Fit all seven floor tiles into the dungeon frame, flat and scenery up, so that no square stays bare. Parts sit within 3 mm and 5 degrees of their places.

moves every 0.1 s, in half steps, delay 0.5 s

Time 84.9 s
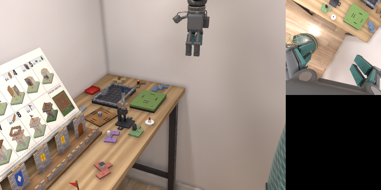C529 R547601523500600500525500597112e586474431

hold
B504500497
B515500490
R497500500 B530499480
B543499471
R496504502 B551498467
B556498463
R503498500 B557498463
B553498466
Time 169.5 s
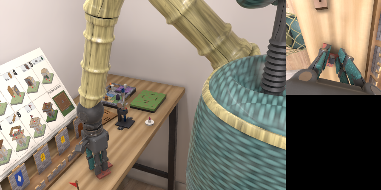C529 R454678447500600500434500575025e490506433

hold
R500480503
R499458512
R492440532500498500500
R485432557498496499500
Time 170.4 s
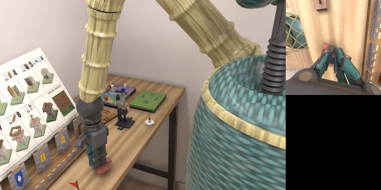C529 R454672449500600500434500575014e493503432

R486452621503490500500e529494563
R488458623502490501500e526500567
R493468622500490500500
R499478621502490501500
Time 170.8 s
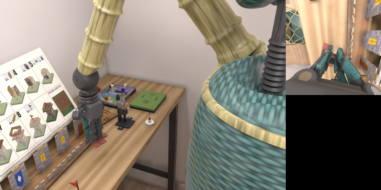C529 R449657469500600499429500571014e504495442

R502490621502490501500
R506498622503490500500
R510506620501490498500e510530571
R514514618500490500500e510534574
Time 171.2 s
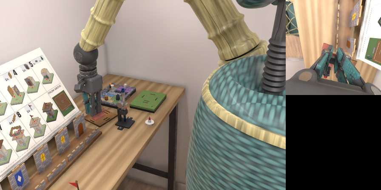C529 R447646496500600499424500565014e511494457

R518520619502490501500
R526526619502490501500
R530532618502490501500
R533538617502490501500
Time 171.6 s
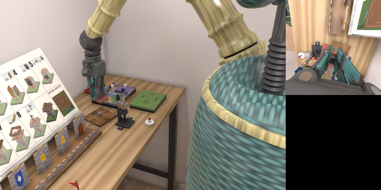C529 R448645524500600500419500559014e516498475

R535542614502490501500
R537544608503490500500e517556569
R534546590503492500500e511552557
R526546567502494501500e509548547
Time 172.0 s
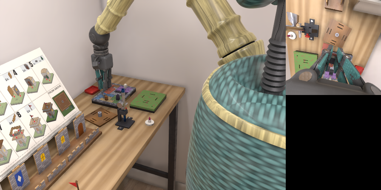C529 R453649550500600499415500553014e520507493

R516544541
R508542519500498500500
R502534504
R498526499
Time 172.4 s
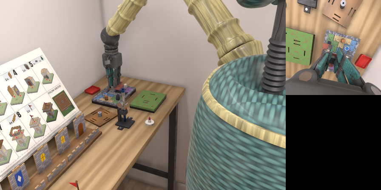C529 R462659575500600500411500546014e525519511

R500512497
hold
hold
hold
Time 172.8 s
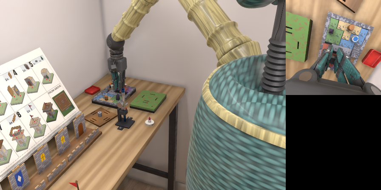C529 R465669584500600499410501544014e526528519

hold
hold
hold
R498498499
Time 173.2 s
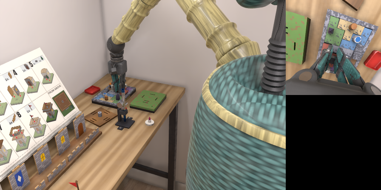C529 R465672583500600500410500544014e525530520

hold
R500498497
hold
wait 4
R500500500
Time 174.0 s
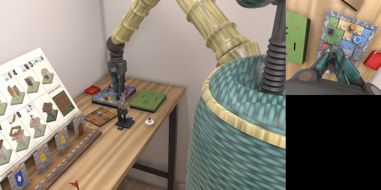C529 R465671583500600500410500544014e525530520

R500502500
R498506499
R498508499
R500508500
R500506500
R500506497
R500504497
hold
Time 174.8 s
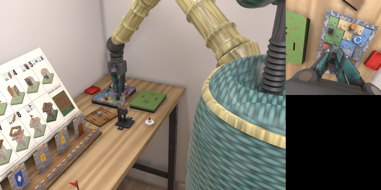C529 R465672583500600499410500544014e525531520

hold
R500500500502500501510
hold
hold
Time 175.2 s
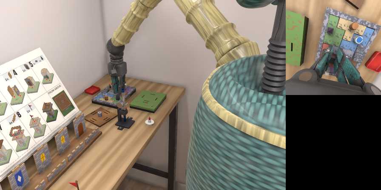C529 R465674583500600499410500544014e524532521

R500498497
R500496497
R500486497
R501474498
